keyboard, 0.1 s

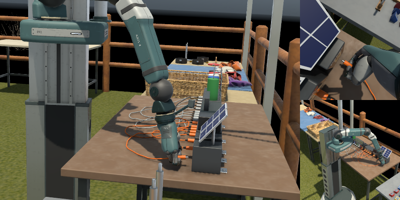R 116 479 1339, 35 82 45, -15 52 -84, 0, tips 18 36 105, 19 56 107, 7 45 63. Base. Camera 498, 1 21 98, 100 -4 0

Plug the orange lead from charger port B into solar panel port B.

> d2 r2 s1 i1 q1 j2
